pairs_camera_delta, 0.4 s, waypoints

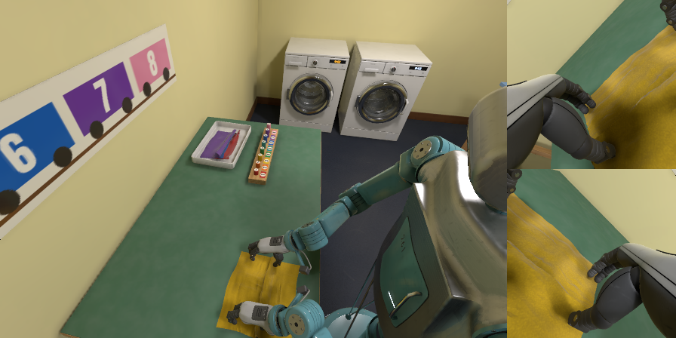R 37 310 856, -16 72 68, -95 -29 9, 62, tips 15 8 124, 21 85 125, 4 86 125. L -12 433 714, -16 71 68, 95 29 -8, 63, tips 15 -7 125, 21 -85 126, 4 -86 125. Base. Camera 818, 1 -75 -66

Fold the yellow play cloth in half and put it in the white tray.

R: position x=+3 y=+1 z=+0 rotation rx=+0.1 ry=-0.1 rz=+0.1 grip=-10 thumb thumb_x=+0 thumb_y=+7 thumb_z=+0 index index_x=+0 index_y=-6 index_z=+0 middle middle_x=+0 middle_y=-7 middle_z=+0 | L: position x=+3 y=+2 z=+0 rotation rx=+0.1 ry=+0.0 rz=+0.0 grip=-11 thumb thumb_x=+0 thumb_y=-4 thumb_z=+0 index index_x=+0 index_y=+7 index_z=+0 middle middle_x=+0 middle_y=+7 middle_z=+0 | base forward=+0 left=+0 turn_left=+0.0
